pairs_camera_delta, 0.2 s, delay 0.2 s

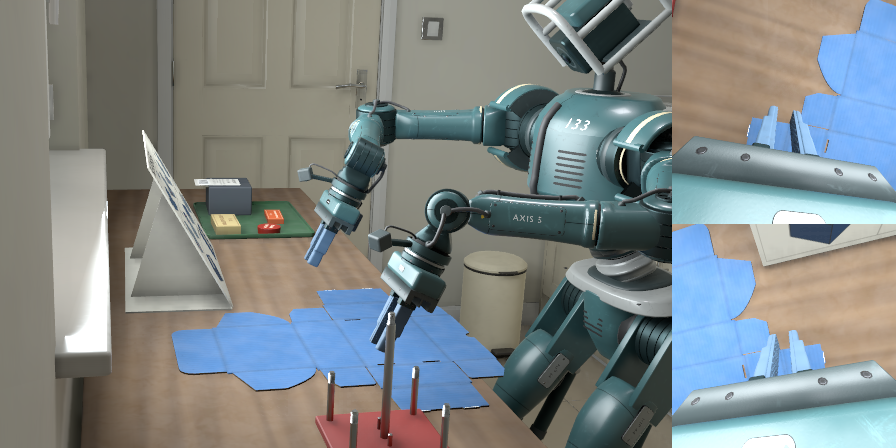R -42 62 1726, -46 88 12, -25 -26 93, 16. L 67 167 1330, -44 89 11, -26 -24 93, 19. Base. Camera 1376, 4 -97 -25

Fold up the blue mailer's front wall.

R: position x=-8 y=+21 z=+7 rotation rx=-0.1 ry=+0.1 rz=-0.2 grip=-16 | L: position x=-6 y=+23 z=+1 rotation rx=-0.1 ry=+0.0 rz=+0.1 grip=-19 | base forward=+0 left=+0 turn_left=+0.0
